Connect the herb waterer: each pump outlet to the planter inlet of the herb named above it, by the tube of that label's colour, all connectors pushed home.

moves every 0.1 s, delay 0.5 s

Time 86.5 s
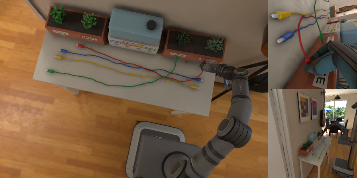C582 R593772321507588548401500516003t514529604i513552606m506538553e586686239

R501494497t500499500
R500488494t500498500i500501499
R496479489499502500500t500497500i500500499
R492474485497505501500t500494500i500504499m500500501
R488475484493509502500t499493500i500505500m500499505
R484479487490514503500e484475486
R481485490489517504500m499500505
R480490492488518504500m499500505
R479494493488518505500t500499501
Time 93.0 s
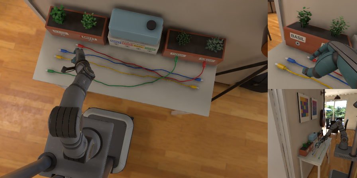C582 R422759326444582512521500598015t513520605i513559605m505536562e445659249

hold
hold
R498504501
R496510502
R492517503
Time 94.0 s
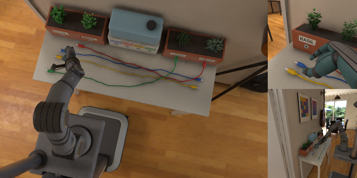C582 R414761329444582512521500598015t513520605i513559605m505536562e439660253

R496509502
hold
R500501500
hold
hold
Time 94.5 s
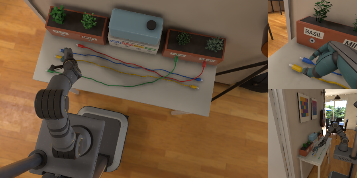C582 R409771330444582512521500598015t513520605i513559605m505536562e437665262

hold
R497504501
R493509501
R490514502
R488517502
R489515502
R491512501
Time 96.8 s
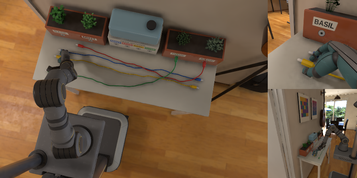C582 R402781331444582512521500598012t514522605i513557605m505536562e432673270

R500488500t500505498i501493497m500500499
R501485501499504500500t501506498m500500497
R501486502499509500500i501496499
R501489502498515500500m500500497
R501491502498518500500m500500497
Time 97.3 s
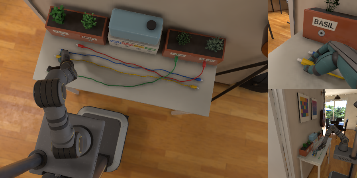C582 R402781331444582512521500598005t513527605i513552606m505536562e433672270

R500492502497521501500t501505499
R500493502497522501500
R500493503497522501500m500500498
R501493503497522501500
R501494504497523501500
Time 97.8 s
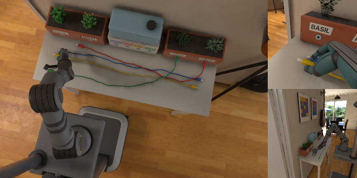C582 R402776332445582516530501595005t513527604i513552605m505537560e430668265

R501495505497523501500i500494498
R501496506498523502500t501506498i500493498m500501499
R501496506498522502500t502508498i501492498m500501498e466508487
R501496507499522502500t501507498i501494498
R500497507499522503500t501505499i501495499
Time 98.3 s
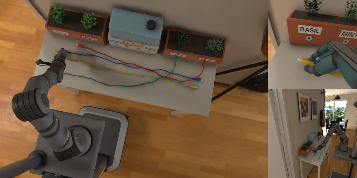C582 R402773334452582529559506580005t513527604i514552605m505537556e420666260

R500498507499523503500t501504499
R501499506498523503500m500500501
R502499506498523503500
R502500506498523503500
R501500507498523503500
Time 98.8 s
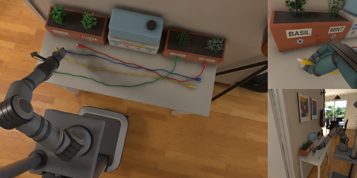C582 R403771337463583543584510553005t514527604i513551605m505538554e405669254

R501500507499523503500
R501500507499522503500
R501501507499521503500e495513511
R501501506499518503500
R501502506500515502500
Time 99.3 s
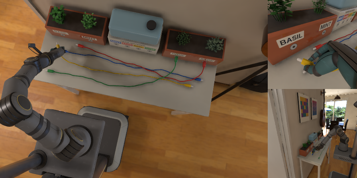C582 R403770340475582551596515524005t514527604i513552606m505538555e405671257

R502503508500510501500
R502504509500506501500
R502504507
hold
R502500501
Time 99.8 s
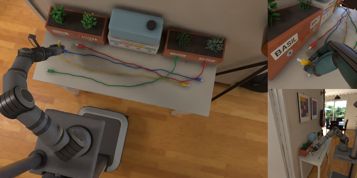C582 R403771343490582556597520489005t514527604i513552606m505538555e404677264

hold
hold
hold
hold
hold
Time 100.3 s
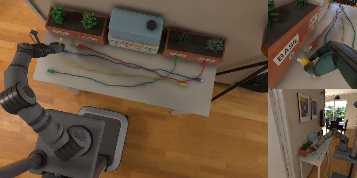C582 R404772346493582556596521481005t514527604i513552606m505538555e404680266

R501499503499501500500
R502499506497502501500
R503499508496503501500
R503499509
R503500508
R502500507
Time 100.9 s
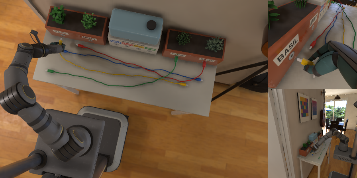C582 R404772346493582556596521481005t514527604i513552606m505538555e404680266

R502499506
R502499506
R502499505
R502500505
hold
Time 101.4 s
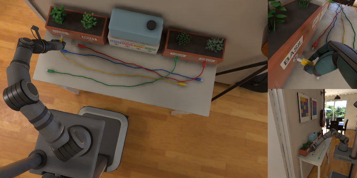C582 R405772350494584553595521478005t514527604i513552606m505538555e405683269

Rt502505499i500494498
Rt503506499i501493498
Rt503507498i501492497m500500499
Rt503509498i502491497
Rt503512496i502487495
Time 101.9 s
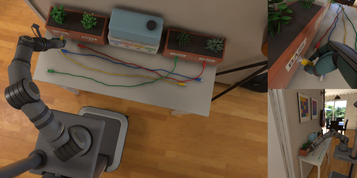C582 R405772352494584553595521478005t513527604i513552606m505538555e405684271

R502499502499500500500t504521492i504479491
R502498503498500501500t504526488i505475487
R502498505497499501500m500500499
R501498507t504526488i505474487
R501499508
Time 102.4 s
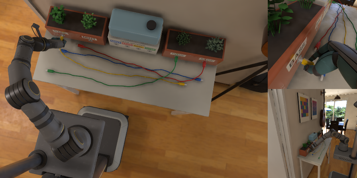C582 R405772352494584553595521478004t514528604i513551605m505538554e405684271

R501499509499500500500e506506507
R501499510
R501499511
R501499512
R501499513
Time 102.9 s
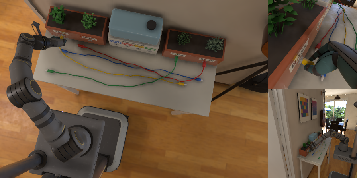C582 R405772353493586551595520478003t514529604i513551605m505538553e407685272

Rt505524489
hold
hold
hold
hold
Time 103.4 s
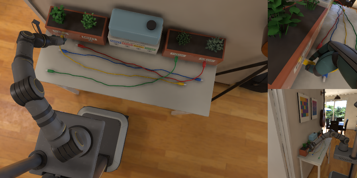C582 R405772355494587549595520477002t511530603i513552605m505538553e408687274

hold
hold
hold
R501499497t503520491i504478490
R501499491t501508497i501491497
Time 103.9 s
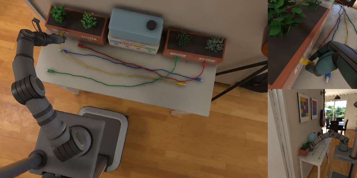C582 R405772357494587550595520477002t511530603i513552605m505538553e408688275

R500500487t499500500i500501500
R499500483t499500500i500502500
R499500482t498500499i500502500
R500501485t499499499i500502500
R500501491t500495500i500504500m500500501
Rm500499504
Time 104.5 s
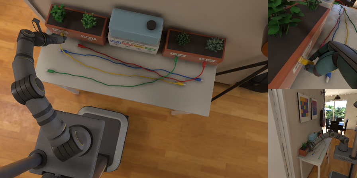C582 R405772356493586550595520478004t513528604i513551605m505538553e408686274

Rt501496501m500500505
Rm500500505
Rm500500502
Rt500499500m500500502
R501499499m500500502
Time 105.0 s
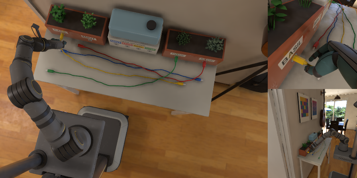C582 R405772350493586550595520478008t512526603i513555605m505538553e408683271

hold
Rm500500502
R501500499
hold
Rm500500501
R501499500
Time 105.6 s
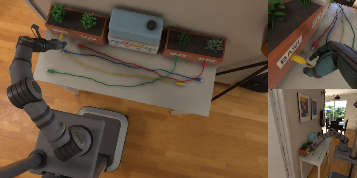C582 R404772349493586550595520478013t512521604i513557605m505537560e408683271

Rt500498500i499502500
hold
R501499500
R502494498
R502488494
R501481489500497500500
R500477484501494499500
R498478483501489499500
R497482484501485498500
R494486486502481497500
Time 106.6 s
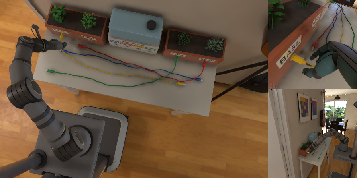C582 R404772349493586550595520478016t512520604i512559605m505537562e408682270

R492489487502479497500
R490491487503478497500
R488494487503478498500
R488495488503479498500
R487497488503479498500e501490483
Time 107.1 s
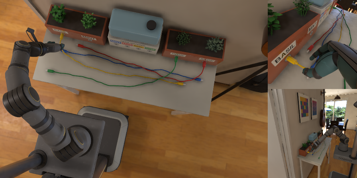C582 R404763343489586550598519490016t512520604i512559605m505537562e410673263

R487497488503479498500e501491484
R486498488503479499500e502491485
R486498488503479499500
R486499488503478499500
R487499489503478499500
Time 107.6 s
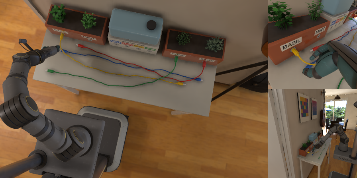C582 R398759336475584548596514526016t512519604i512559605m505537562e413665253

R487499489503478500500
R487499489504479500500
R486500488504479500500
R486500488504478500500
R486500488503478500500
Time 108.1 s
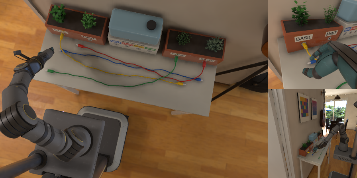C582 R391759331462583541582510557016t512519604i512559605m505537562e414661247

R486500489503478501500
R486499489503478501500
R486499489503478501500
R486499490503479502500
R486500490503482502500
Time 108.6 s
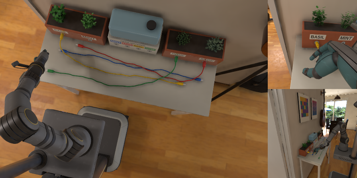C582 R384759326451581532561506579016t512519604i512559605m505537562e416660245

R487500490503485502500
R488500490502489501500
R489500491501493501500
R493500494500496500500
R497500497
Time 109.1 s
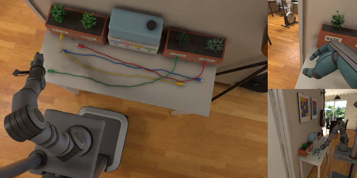C582 R378759320442579518532502595016t512519604i512559605m505537562e422659247

hold
hold
hold
B500496500
B500484500
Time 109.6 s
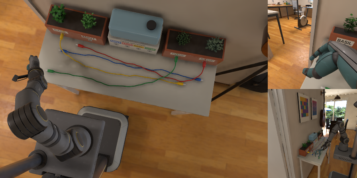C582 R372759316438578511517500599016t512519604i512559605m505537562e423659248

B501469500
B501455500
B501447499
B501446499
B501452500
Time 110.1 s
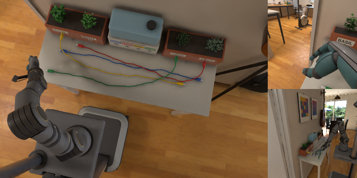C582 R373759315438578510516500599016t512519604i512559605m505537562e426659247

B501463500
B500478500
hold
hold
hold
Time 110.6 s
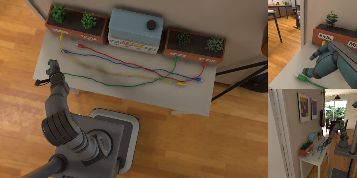C582 R401759310438578510516500599016t512519604i512559605m505537562e451659243

hold
hold
hold
hold
R499504501
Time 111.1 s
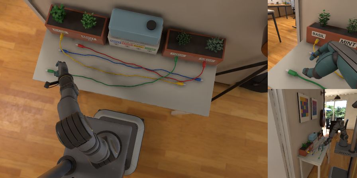C582 R405759309438578510516500599016t512519604i512559605m505537562e457659242

R496510501
R492518502
R489523503
R487527503
R487527503
R489523502
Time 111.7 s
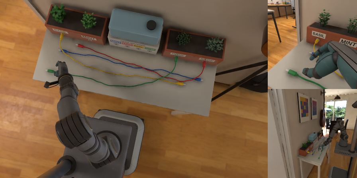C582 R405760309438578510516500599016t512519604i512559605m505537562e457659242

R492517502
R496510501
hold
hold
hold
